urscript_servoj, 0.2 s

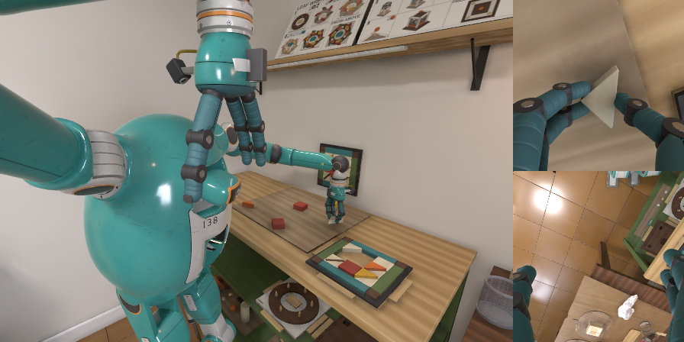R joints 121 84 -71 112 127 -109 -28, 327 -250 451, 0 0 -100, 0 100 0, 126, tips 0 -75 146, 12 74 147, -12 74 147. L joints 25 69 -17 90 -109 90 -41, 409 490 48, 0 0 -100, 58 -81 0, 23, tips 0 24 145, 12 -16 146, -12 -16 146. Torso joints 482. Base. Camera 472 -506 534, -38 88 -28, 92 39 0
servoj([2.1196, 1.4704, -1.2309, 1.9493, 2.2219, -1.8958, -0.4964]) # right
rq_move(0) # right
set_thumb([0.000, -0.075, 0.146]) # right
set_index([0.012, 0.074, 0.147]) # right
set_middle([-0.012, 0.074, 0.147]) # right
servoj([0.4415, 1.2100, -0.2953, 1.5700, -1.9046, 1.5750, -0.7191]) # left
rq_move(209) # left
set_thumb([0.000, 0.024, 0.145]) # left
set_index([0.012, -0.016, 0.146]) # left
set_middle([-0.012, -0.016, 0.146]) # left
set_torso([0.482])
set_base([0.000, 0.000, 0.0000])

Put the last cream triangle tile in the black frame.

servoj([2.1180, 1.4696, -1.2319, 1.9491, 2.2211, -1.8949, -0.4971]) # right
servoj([0.4491, 1.2252, -0.2628, 1.5893, -1.8865, 1.6204, -0.7128]) # left
rq_move(240) # left
set_thumb([0.000, 0.015, 0.142]) # left
set_index([0.012, -0.010, 0.144]) # left
set_middle([-0.012, -0.010, 0.144]) # left
